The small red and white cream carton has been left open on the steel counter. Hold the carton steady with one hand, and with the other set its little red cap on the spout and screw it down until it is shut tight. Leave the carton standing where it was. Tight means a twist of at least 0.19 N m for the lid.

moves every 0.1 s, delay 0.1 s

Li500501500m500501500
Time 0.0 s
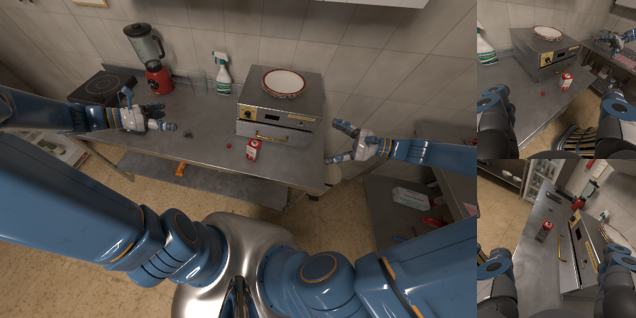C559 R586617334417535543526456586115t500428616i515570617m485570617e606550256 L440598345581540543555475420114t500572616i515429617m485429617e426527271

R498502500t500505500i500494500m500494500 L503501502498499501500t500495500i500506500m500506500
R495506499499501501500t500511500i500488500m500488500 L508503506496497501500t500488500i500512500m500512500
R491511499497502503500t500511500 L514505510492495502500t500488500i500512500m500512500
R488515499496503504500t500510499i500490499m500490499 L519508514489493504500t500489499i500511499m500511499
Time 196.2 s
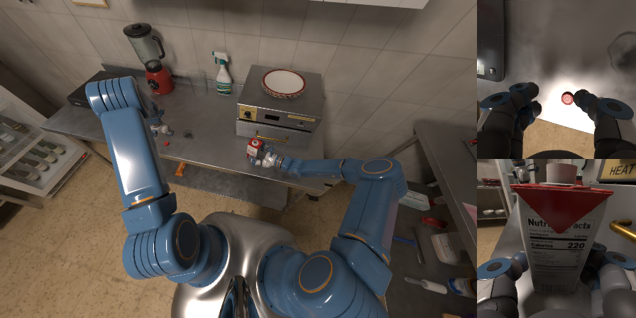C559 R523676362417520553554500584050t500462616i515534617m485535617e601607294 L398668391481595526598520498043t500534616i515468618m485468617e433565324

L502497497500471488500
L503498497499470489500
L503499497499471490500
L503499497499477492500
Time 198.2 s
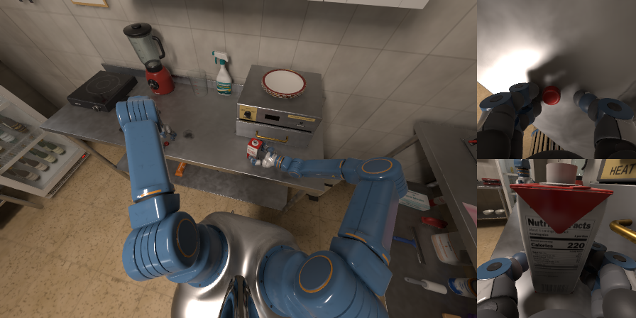C559 R523676362417520553554500584050t500462616i515534617m485535617e601607294 L400681387500600500576500565043t500534616i515468618m485468617e432585331

hold
hold
L499501499
L499500499t500497500i500503500m500503500
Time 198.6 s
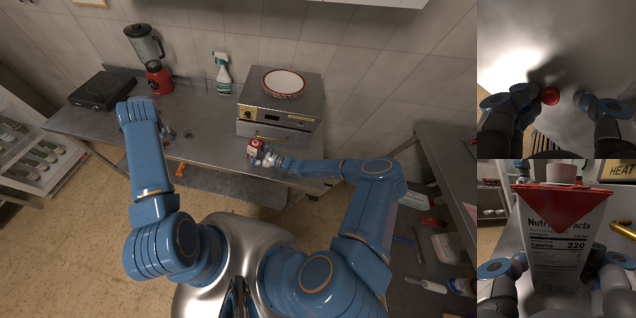C559 R523676362417520553554500584050t500462616i515534617m485535617e600607294 L400681387500600500576500565043t500533616i515468618m485468617e432585331

Lt500495500i500505500m500505500
Ri501493499 L500500499i500505500m500505500
Lt500495500i500505500m500505500
Lt500495500i500506500m500505500
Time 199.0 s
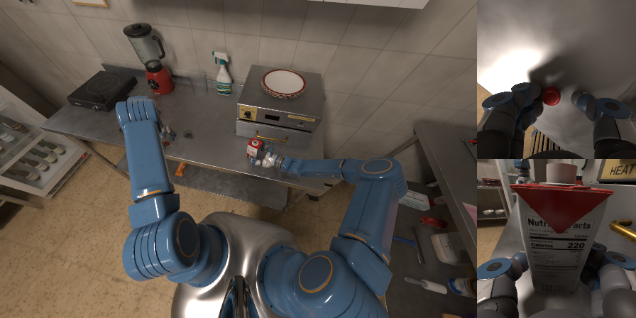C559 R523676362417520553554500584050t500462616i515534617m485535617e601607294 L400681387500600500576500565036t500530616i515471618m485471618e432585331

L500500500t500495500m500505500
Lt500495500i500506500m500506500
Lt500495500i500506500m500506500
Lt500495500i500506500m500506500
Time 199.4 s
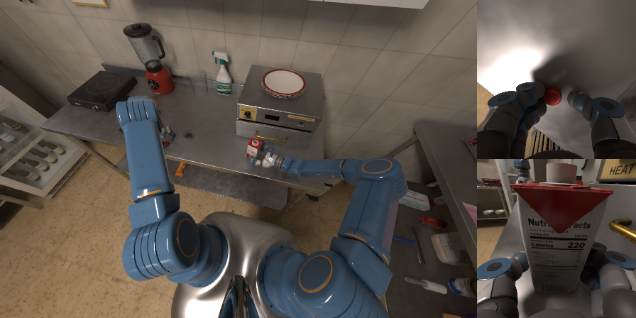C559 R523676362417520553554500584050t500462616i516534617m485535617e601607294 L400681387500600500576500565026t500525616i515476618m485476618e432585331

Lt500495500i500506500m500506500
Lt500495500i500506500m500506500
Lt500499499i500502499m500502499
Lt500497498i500503498m500503498
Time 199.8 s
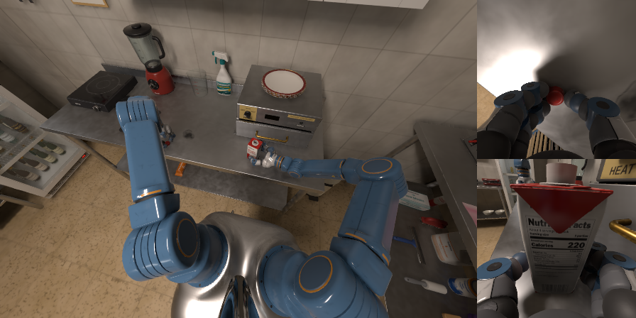C559 R523676362417520553554500584050t500462616i516534617m485535617e600607294 L400681387500600500576500565017t500521616i515481618m485481618e432585331

Lt500496497i500503497m500503497
hold
Lt500495498i499504498m501504498
Li499503499
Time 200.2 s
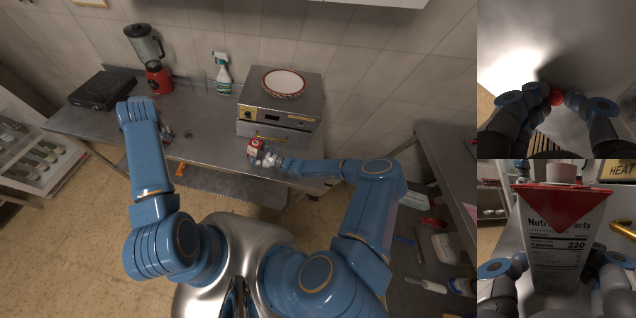C559 R523676362417520553554500584050t500462616i516534617m485535617e601607293 L400681387500600500576500565016t500521615i516482617m484482617e432585331

hold
hold
L500498500
L500496500
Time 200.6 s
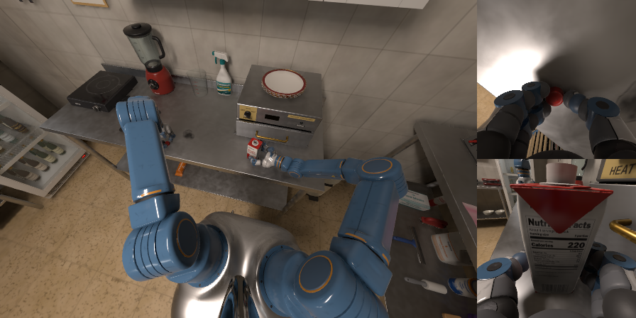C559 R523676362417520553554500584050t500462616i516534617m485535617e601607294 L400681387500600500576500565016t500520615i516482617m484481617e432585331

L500494500
L501494499
L509495499
L519497499
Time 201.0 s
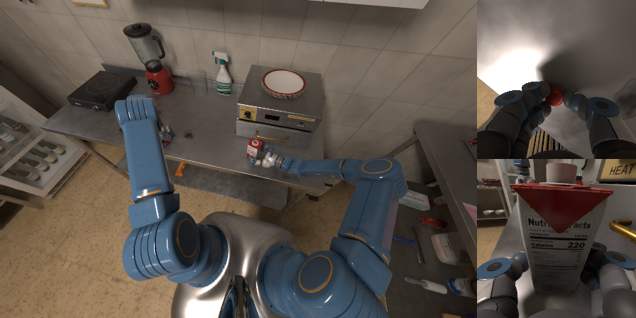C559 R523676362417520553554500584050t500462616i516534617m485535617e601607293 L400679387500600499576500565015t500520616i516482617m484482617e432583330

L531498498i498503499m503504499
L539498497
L543497495
L544498494
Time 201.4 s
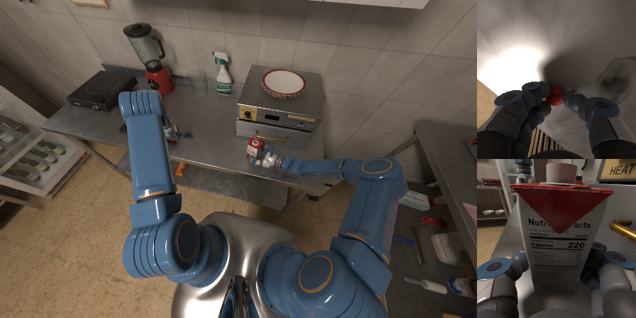C559 R523676362417520553554500584050t500462616i516534617m485535617e601607293 L413679386500600500576500565016t500520616i516482617m485481618e440577331

Ri499493498 L543499494
L543499494
L543499493
L543499492
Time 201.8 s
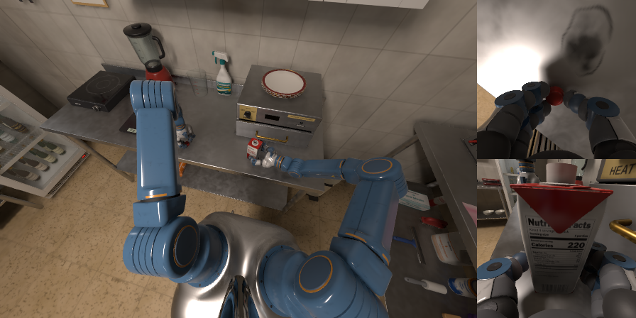C559 R523676362417520553554500584050t500462616i515534617m485535617e601607294 L432678383500600500576500565016t500520616i516482618m485481618e451570331

L543499492
L543499492
L542499492
L542499491e522493495
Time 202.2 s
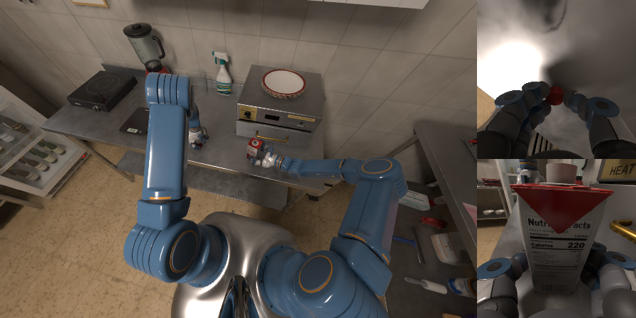C559 R523676362417520553554500584050t500462616i515534617m485535617e601607294 L451678380500600500576500565016t500520616i516482618m485481618e462566329

L542500491
L543500492
L543499492
L541499492
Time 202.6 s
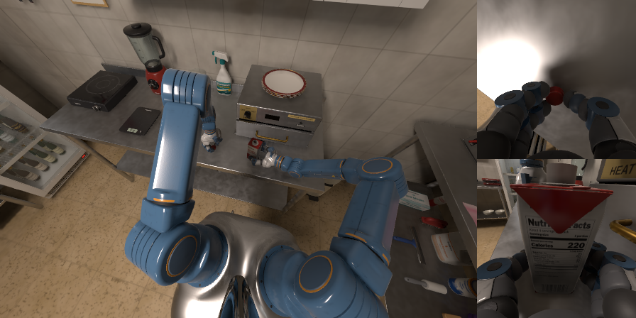C559 R523676362417520553554500584050t500462616i515534617m485535617e601607294 L469678376500600500576500565016t500520616i516482618m485481618e473563327

L533500492
L524500494
L512499497
Li497503499m503505498
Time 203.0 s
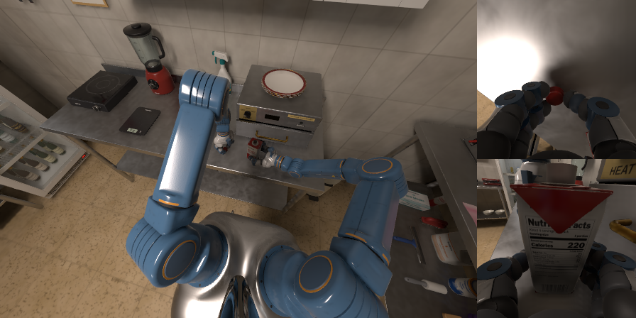C559 R523676362417520553554500584050t500462616i515534617m485535617e601607294 L485677372500600500576500565016t500520616i516482618m485481618e483563324

L500500500
hold
hold
hold
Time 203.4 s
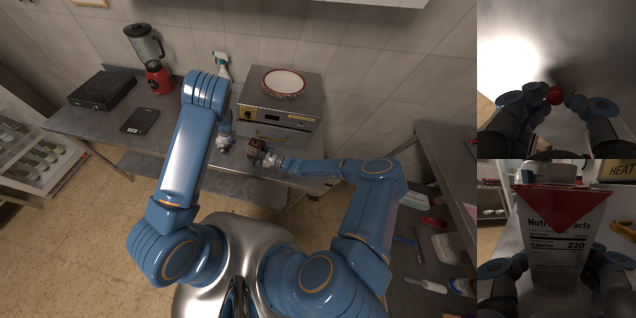C559 R523676362417520553554500584050t500462616i515534617m485535617e601607293 L485677372500600500576500565016t500520616i515482618m485482618e483563324

hold
hold
hold
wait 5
L500491500
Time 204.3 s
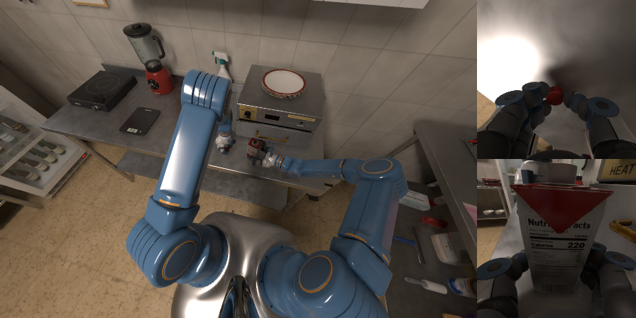C559 R523676362417520553554500584050t500462616i515534617m485535617e601607294 L485677372500600500576500565016t500520616i515482618m485482618e483563324

L500481500
L502471499501500499500
L505464498502499499500
L508461497502498499500
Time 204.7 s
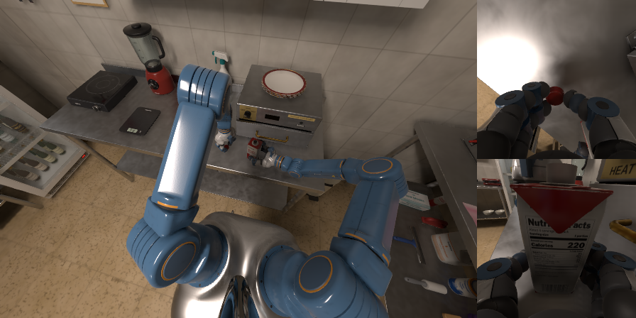C559 R523676362417520553554500584050t500462616i515534617m485535617e601607293 L486668372501600501576499565016t500520616i515482618m485482618e483554319

L512462497502498498500
L516465496501498498500
L519467495501497498500
L525470494502498498500
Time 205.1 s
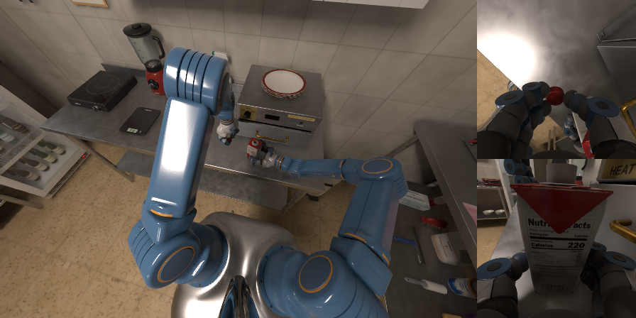C559 R523676362417520553554500584050t500462616i515534617m485535617e601607294 L492652371504600503574495568016t500520616i515482618m485482618e484545311

L529474493502498498500
L533481491502498498500
L536487491502498498500
L537494491502498498500
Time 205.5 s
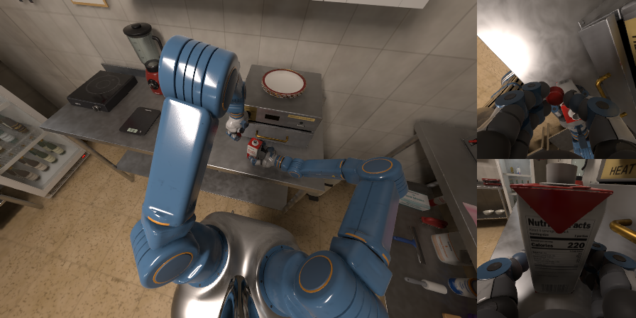C559 R523676362417520553554500584050t500462616i515534617m485535617e601607294 L505642367507600507571491570016t500520616i515482618m485482618e489540303

L536500491501498498500
L528505493
L518508495
L509506497
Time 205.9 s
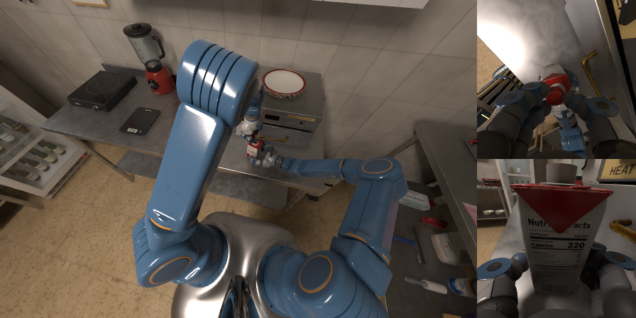C559 R523676362417520553554500584050t500462616i515534617m485535617e600607294 L517642364508599508569488571016t500520616i515482618m485482618e494541301

hold
hold
hold
hold
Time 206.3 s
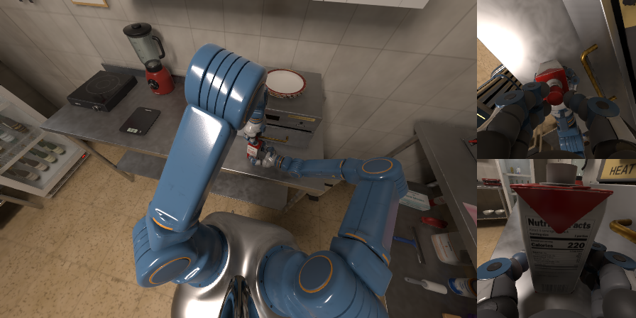C559 R523676362417520553554500584050t500462616i515534617m485535617e601607294 L520644363508599508569488571016t500520616i515482618m485482618e496542301

L500503499
L501506498
L500506498
L500504499
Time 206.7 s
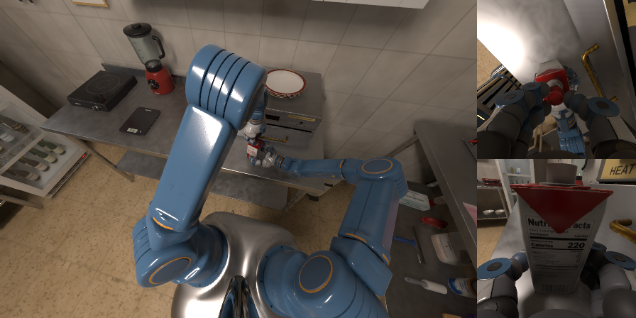C559 R523676362417520553554500584050t500462616i515534617m485535617e601607294 L520645363508599508569488571016t500520616i515482618m485482618e496542301

L500503500
L500502500
Lt500497499m503505497
hold
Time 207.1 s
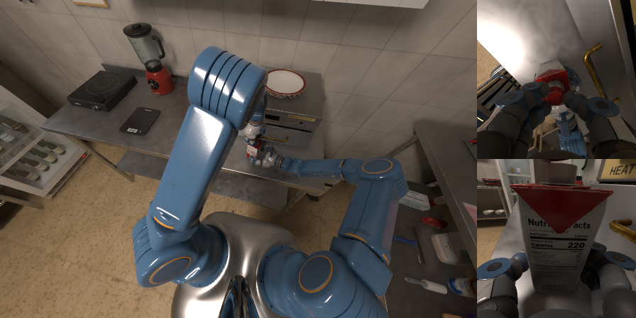C559 R523676362417520553554500584050t500462616i515534617m485535617e601607294 L520646363508599508569488571016t500520616i515482618m485482618e496543302

hold
L500501499
L500502499
L500502499
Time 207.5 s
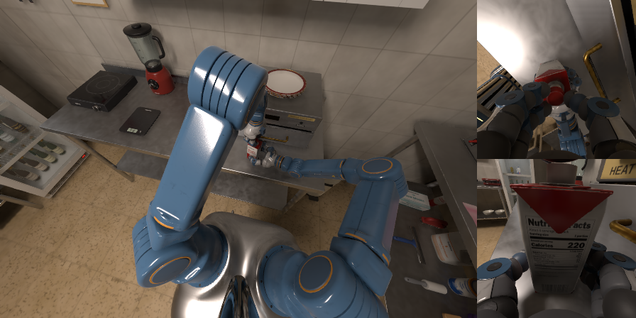C559 R523676362417520553554500584050t500462616i515534617m485535617e601607294 L520647363508599508569488571016t500521616i515483618m485483617e497543302

L500502500e497500502
hold
hold
L500500500
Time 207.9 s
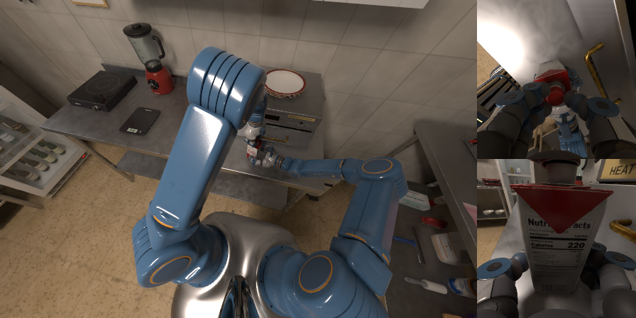C559 R523676362417520553554500584050t500462616i515534617m485535617e601607293 L520648363509599508569488571016t500521616i515483618m485483617e496543303

L501501501
hold
Lt500495498m503503499
hold
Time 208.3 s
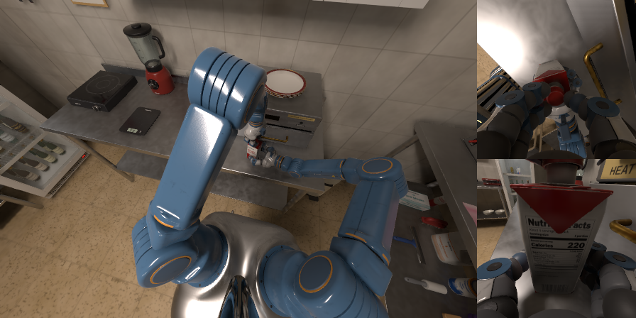C559 R523676362417520553554500584050t500462616i515534617m485535617e601607294 L520648363508599508569488571016t500521616i515483618m485483617e496544303

hold
hold
hold
L501500499
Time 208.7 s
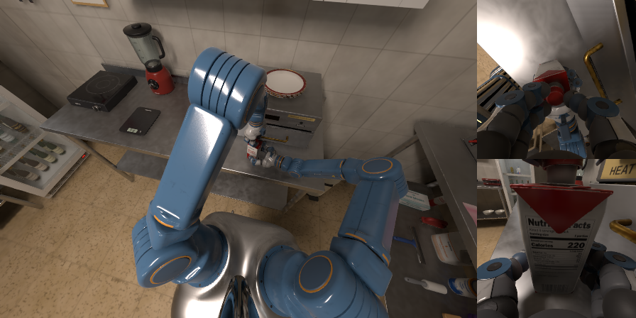C559 R523676362417520553554500584050t500462616i515534617m485535617e601607294 L520648363508599508569488571015t500521616i515483618m485482618e496544303

hold
hold
hold
hold
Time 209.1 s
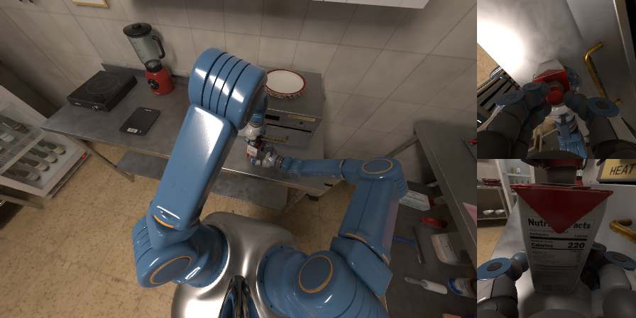C559 R523676362417520553554500584050t500462616i515534617m485535617e601607294 L521648363508599508569488571015t500521616i515483618m485482618e496544303

L500500500500500501500
L500500500499500501500
L500500500498500501500
L500500500499500501500
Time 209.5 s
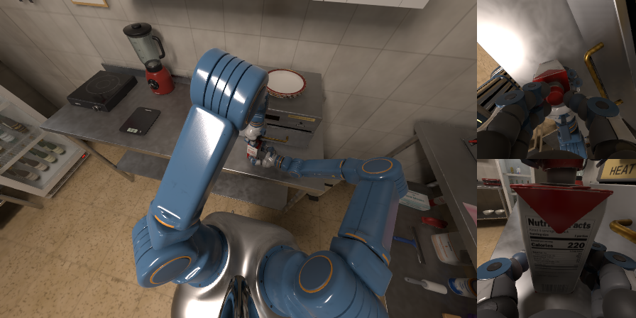C559 R523676362417520553554500584050t500462616i515534617m485535617e601607294 L521648363507599507569490571015t500521616i515483618m485482618e497545303

hold
Lm502504498
hold
Lt500498499i499502499m501503499
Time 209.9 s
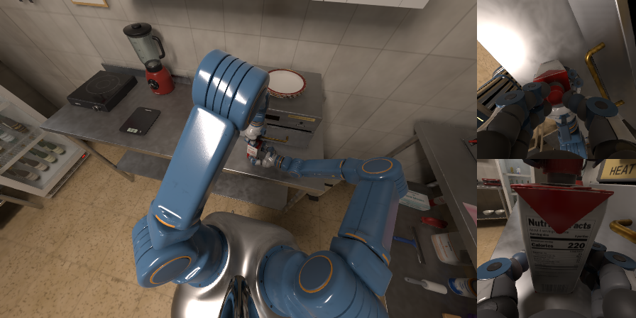C559 R523676362417520553554500584050t500462616i515534617m485535617e601607294 L521648363507600507570491571013t500519615i515483618m485483617e498545303

Lt500499500i500501500m500501500
Lt500501500i500499500m500499500
Lt500502500i500498500m500498500
Lt500503500i499498500m501498500
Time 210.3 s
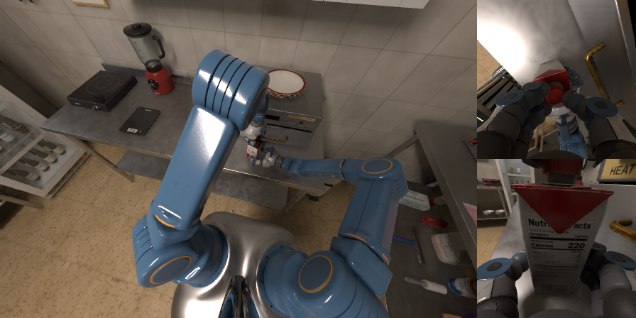C559 R523676362417520553554500584050t500462616i515534617m485535617e601607294 L521648363507600507570491571014t500519616i516483618m485482618e498545303

Ri501493498 Lt500503500i499497500m501497500
Lt500506500i499493500m500493500
Li500491499
Li500494500
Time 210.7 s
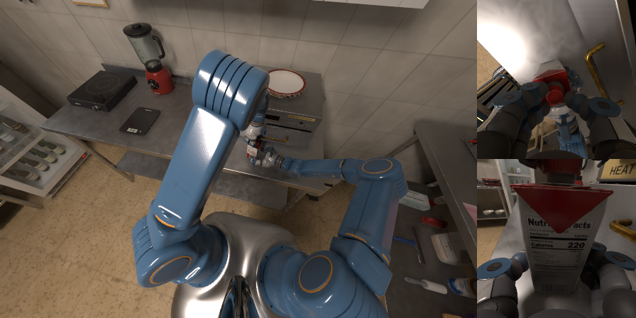C559 R523676362417520553554500584050t500462616i516534617m485535617e601607294 L521648363507600507570491571020t500522616i515480618m485480618e497545303

Lt500503500i500497500
hold
hold
hold
L500500500498500502500
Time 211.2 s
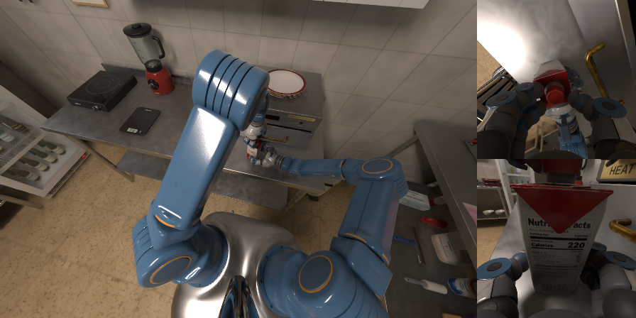C559 R523676362417520553554500584050t500462616i516534617m485535617e601607293 L521648363507600507570491571030t500527616i515474618m485474618e497545303

L500501500495500505500
L501503501493500507500
L501504501492500507500
L500503501495500505500
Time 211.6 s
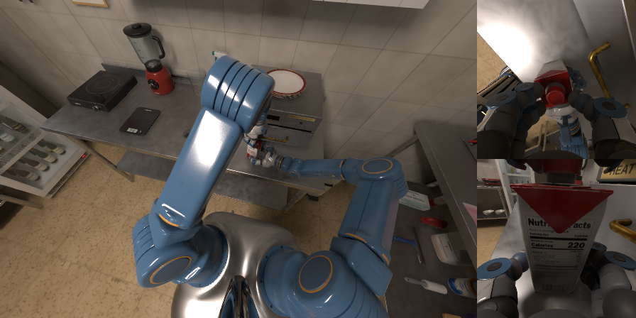C559 R523676362417520553554500584050t500462616i516534617m485535617e601607294 L521649363500600500570500572030t500527616i515474618m485474618e501548304

hold
hold
hold
hold
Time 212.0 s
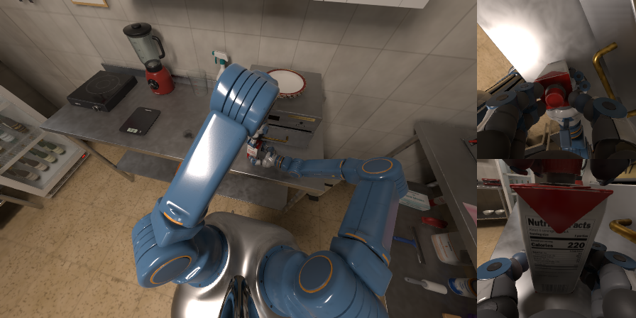C559 R523676362417520553554500584050t500462616i516534617m485535617e601607294 L521650364496600496570506571030t500527616i515474618m485474618e503551306

Lt500498501i500503500m500504500
Lt500496501i500505500m500506500
L500501500t500496500i500505500
Lt500494500i500506500m500506500
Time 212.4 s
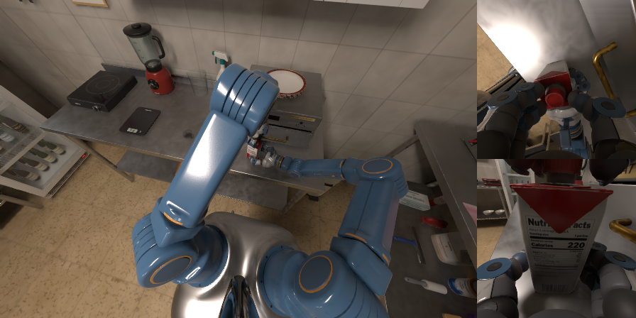C559 R523676362417520553554500584050t500462616i516534617m485535617e601607294 L521650364496600496570506571026t500525616i515477618m485477618e503551306

Lt500494500i500506500m500505500
Lt500498499i500502499m500502499
Lt500496497i500503497m500505497
Lt500494495i500505496m500507495
